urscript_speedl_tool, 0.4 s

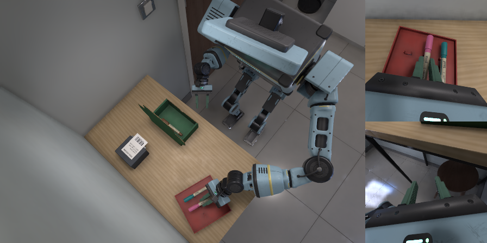R -19 1295 574, -3 57 -82, -100 0 4, 44. L -23 1205 53, -65 68 -35, -48 0 88, 14. Base. Camera 2040, -9 93 35, 99 10 0

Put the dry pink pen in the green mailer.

speedl(in_tool([0.000, 0.000, 0.000, 0.00, 0.00, 0.00]), a=5) # right
rq_move(152) # right
speedl(in_tool([0.067, 0.103, -0.175, -0.26, -0.38, 0.40]), a=5) # left
rq_move(228) # left
set_base([0.000, 0.000, 0.000])
